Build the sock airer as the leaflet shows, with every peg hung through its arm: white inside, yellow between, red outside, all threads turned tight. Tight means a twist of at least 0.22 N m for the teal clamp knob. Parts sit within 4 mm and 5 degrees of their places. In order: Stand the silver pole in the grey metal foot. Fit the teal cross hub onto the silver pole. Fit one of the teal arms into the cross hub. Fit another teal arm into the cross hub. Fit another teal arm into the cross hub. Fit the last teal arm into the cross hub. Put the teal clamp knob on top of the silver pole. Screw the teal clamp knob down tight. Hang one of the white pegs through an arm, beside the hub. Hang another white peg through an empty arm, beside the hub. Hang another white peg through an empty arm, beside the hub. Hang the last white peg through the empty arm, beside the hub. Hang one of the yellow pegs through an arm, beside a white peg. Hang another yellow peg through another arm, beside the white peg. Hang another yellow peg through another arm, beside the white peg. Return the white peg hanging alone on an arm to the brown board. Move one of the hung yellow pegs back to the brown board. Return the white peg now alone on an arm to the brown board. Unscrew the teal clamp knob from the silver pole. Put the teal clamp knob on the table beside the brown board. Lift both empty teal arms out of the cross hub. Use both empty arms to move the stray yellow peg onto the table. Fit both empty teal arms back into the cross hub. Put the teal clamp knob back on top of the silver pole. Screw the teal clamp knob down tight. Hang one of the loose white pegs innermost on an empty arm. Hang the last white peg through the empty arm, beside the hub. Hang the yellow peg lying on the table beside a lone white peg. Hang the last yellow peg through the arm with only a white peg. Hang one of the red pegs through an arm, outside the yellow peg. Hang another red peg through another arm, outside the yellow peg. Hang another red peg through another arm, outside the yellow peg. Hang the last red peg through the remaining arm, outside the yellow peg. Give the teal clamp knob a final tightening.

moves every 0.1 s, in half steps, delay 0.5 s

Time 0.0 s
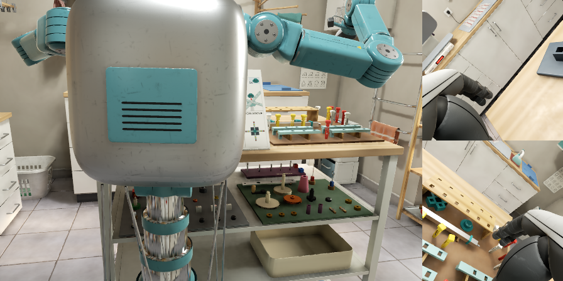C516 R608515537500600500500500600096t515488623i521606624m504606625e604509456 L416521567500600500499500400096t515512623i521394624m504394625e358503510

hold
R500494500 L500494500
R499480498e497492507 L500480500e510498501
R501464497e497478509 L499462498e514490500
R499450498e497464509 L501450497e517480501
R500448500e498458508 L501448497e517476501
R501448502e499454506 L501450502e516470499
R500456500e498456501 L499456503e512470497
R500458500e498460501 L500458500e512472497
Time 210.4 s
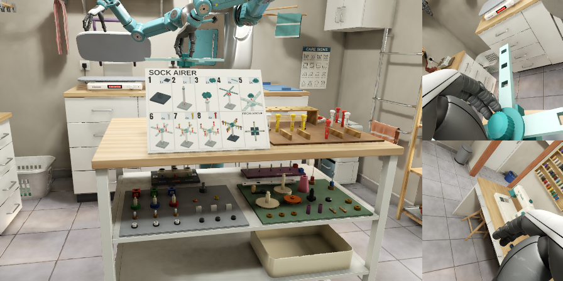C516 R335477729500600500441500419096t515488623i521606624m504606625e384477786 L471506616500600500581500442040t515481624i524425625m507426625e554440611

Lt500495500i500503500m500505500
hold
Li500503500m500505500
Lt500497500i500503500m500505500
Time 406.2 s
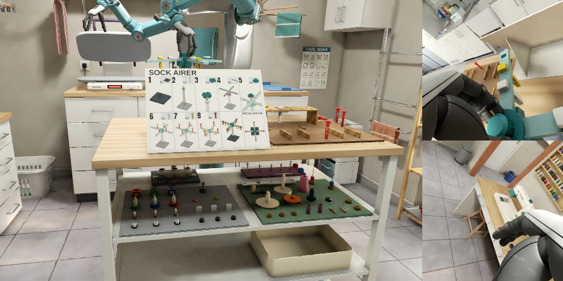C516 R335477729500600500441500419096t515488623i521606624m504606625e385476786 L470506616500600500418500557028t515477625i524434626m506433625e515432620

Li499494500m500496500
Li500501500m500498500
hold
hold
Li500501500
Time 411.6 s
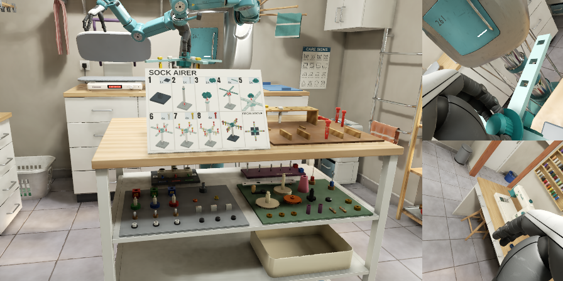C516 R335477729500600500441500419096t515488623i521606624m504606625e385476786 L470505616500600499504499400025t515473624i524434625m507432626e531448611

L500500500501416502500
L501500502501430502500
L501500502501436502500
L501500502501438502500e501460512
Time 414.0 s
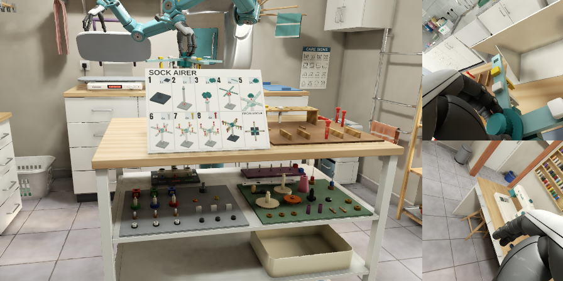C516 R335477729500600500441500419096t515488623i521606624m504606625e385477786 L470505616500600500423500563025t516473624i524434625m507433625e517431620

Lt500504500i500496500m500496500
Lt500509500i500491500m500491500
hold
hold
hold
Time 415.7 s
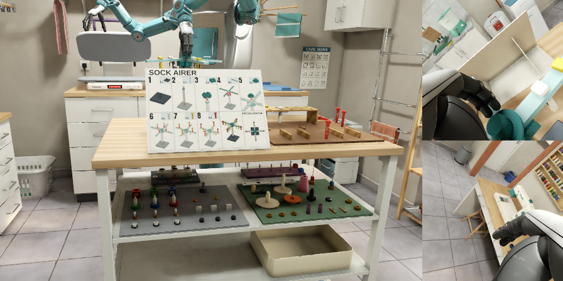C516 R335477729500600500441500419096t515488623i521606624m504606625e385477786 L470505616500600500476500597048t515485624i524422625m507422626e526426618

L501500497503592501500
L501500497503576501500
L499500498500568500500
L499500498500566500500e512518497
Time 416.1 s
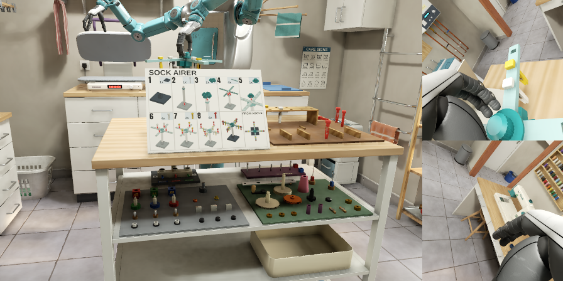C516 R335477729500600500441500419096t515488623i521606624m504606625e385477786 L470505616500600499552500585048t515485624i524422625m507422626e546427614

L498500497500564500500e516550487
L501500497500564500500e511570483
L502500499500570500500e499574484
L500500500500582500500
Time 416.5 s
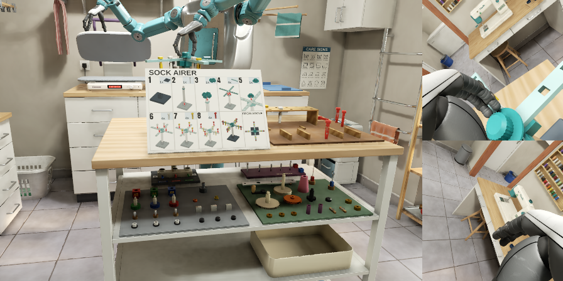C516 R335477729500600500441500419096t515488623i521606624m504606625e385477786 L471505616501600500594499534048t515485624i524422625m507422626e561430614

L500502500500594500500
L498502501500602500500
L498500501500608500500
L498500501500610500500
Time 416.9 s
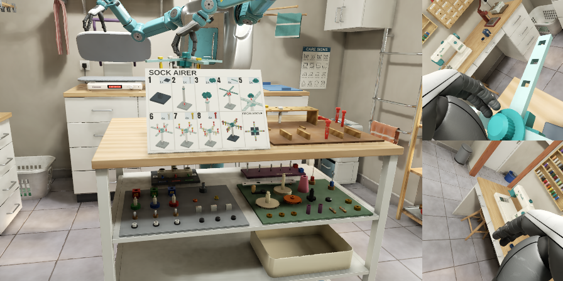C516 R335477729500600500441500419096t515488623i521606624m504606625e385476786 L470505616501600500599499488048t515485624i524422625m507422626e563439612

L498500501500610500500e395510505
L500500500499610498500e394496514
L500500500497606499500t500497500i500503500m500504499e400486519
L500498500497594499500t500495500i500505500m500506499
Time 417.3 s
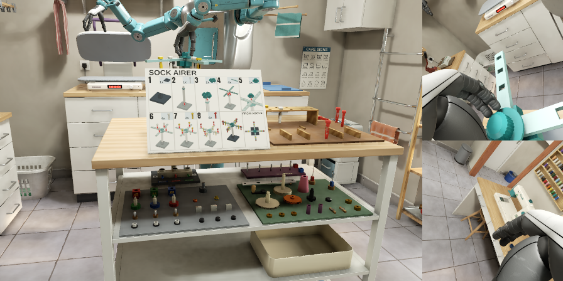C516 R335477729500600500441500419096t515488623i521606624m504606625e385476786 L471505616500600500572499430048t515485624i524422625m507422626e555449609

L502500499496580498500m500505500
L501502497496562498500t500496500i500504500m500504500e453490517
L499500498497544499500t500496500i500504500m500504500
L499500498497522499500i500504500m500505500e486482507
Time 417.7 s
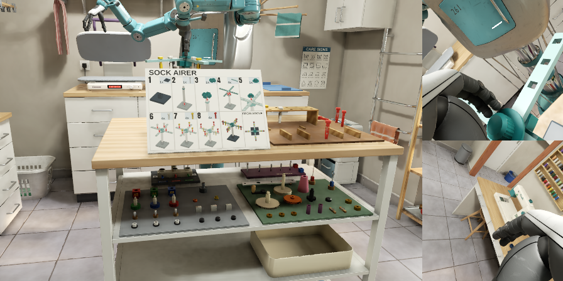C516 R335477729500600500441500419096t515488623i521606624m504606625e384477786 L470505616499600501500501400048t515485624i524422625m507422626e534452610

Lt499496500i500504500m500505500
Lt499496500i500504500m500504500
L502500499499496498500t500496500i500504500m500505500
L500500500500484500500t500501500i500504500m499500500
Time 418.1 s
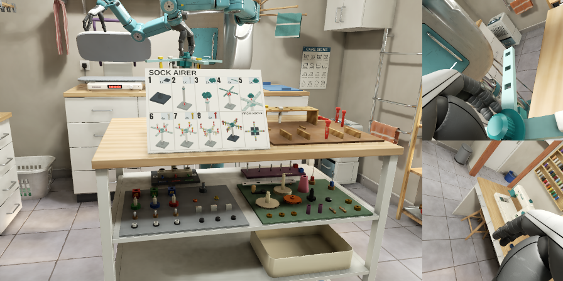C516 R335477729500600500441500419096t515488623i521606624m504606625e385477786 L470505616499600501445501417038t516480624i524427625m507427625e520451614

L500500500500466500500t500496499i499500500m500501499
L500500500500446500500t501489497i499502499m500504498e533496488
L502502499500428500500t502483496i499504499m500507498
L502500499500412500500i499506498m499508497
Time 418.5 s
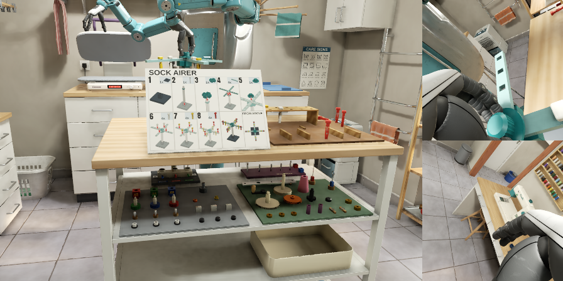C516 R335477729500600500441500419096t515488623i521606624m504606625e385477786 L470505616500600500437500423029t515476624i524432625m507432625e518448615

L500500500501402502500m499509497
L500500500501396502500
L500500500501394502500t501486497e601494490
L502500499500396500500
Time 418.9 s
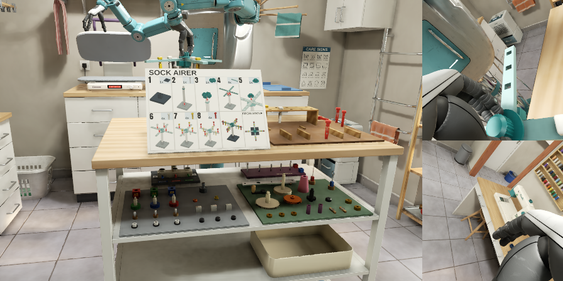C516 R335477729500600500441500419096t515488623i521606624m504606625e385477786 L470505616500600500456500410027t515475624i524433625m507433625e522448614

L502500499500396500500e593480505
L500500500501398502500
L500500500499402503500e560458515
L500500500499414503500
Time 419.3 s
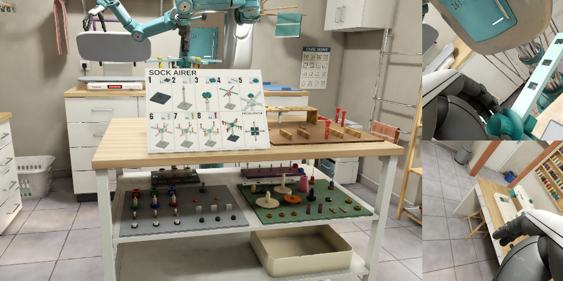C516 R335477729500600500441500419096t515488623i521606624m504606625e385477786 L470505616500600499523499403025t515474624i523434625m506433625e539449610

L500500500501426502500
L499500503501432502500e513476508
L501502502500430500500e510506501
L500502500500428500500e506528494
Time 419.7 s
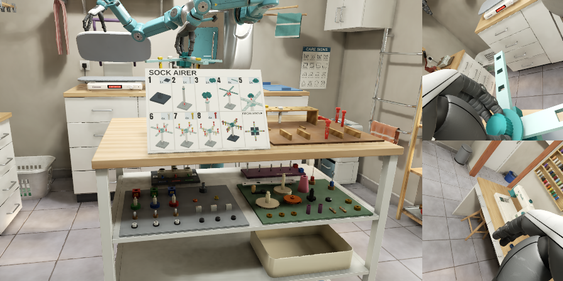C516 R335477729500600500441500419096t515488623i521606624m504606625e385476786 L470505616501600500583499445025t515474624i523434625m506433625e558445610

L499502498501424502500e493542490
L499502498501414502500e471536488
L499500498500404500500
L499500498500406500500
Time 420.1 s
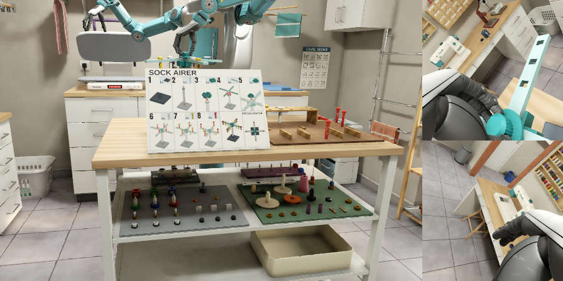C516 R335477729500600500441500419096t515488623i521606624m504606625e385476786 L470505616500600499600500498025t515474624i523434625m506433625e564437613

L499500498498418501500
L500502500498436501500
L500500500499454498500e448492501
L500500500499476498500
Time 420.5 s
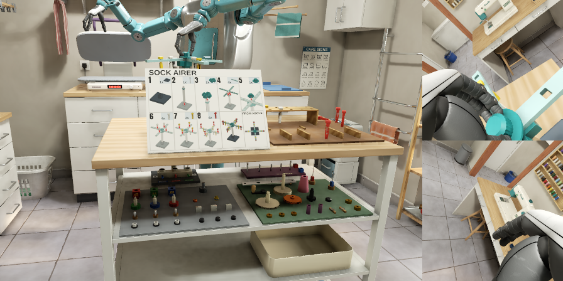C516 R335477729500600500441500419096t515488623i521606624m504606625e385477786 L471505616500600500586500551025t515473624i523434625m506433625e562443611

L500500500500492500500
Lt500486496
hold
hold
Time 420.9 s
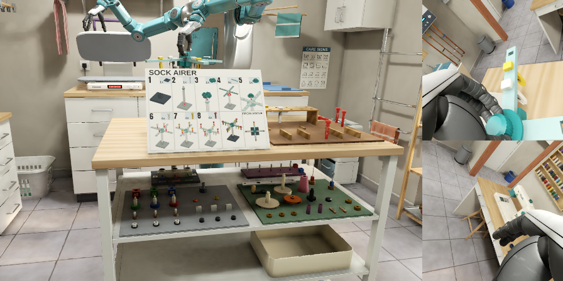C516 R335477729500600500441500419096t515488623i521606624m504606625e385477786 L470505616499600500543501590025t515473624i523434625m506433625e548444610

hold
L500496500
L500492500
hold
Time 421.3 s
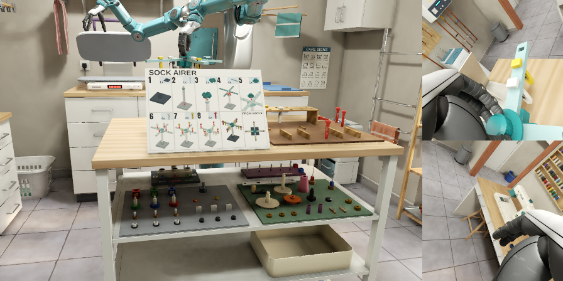C516 R335477729500600500441500419096t515488623i521606624m504606625e385477786 L470505616499600500533500594025t515474624i523434625m506433625e545443610

hold
hold
hold
L500482500t499486496i500505499
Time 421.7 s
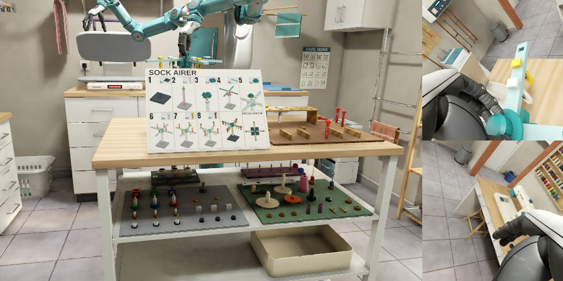C516 R335477729500600500441500419096t515488623i521606624m504606625e385477786 L470505616499600500533500594025t515473624i523434625m506433625e545443610

L503464498
L514442493500498500500
L532430483
L563438465501496497500
L592456450501494497500e607492515
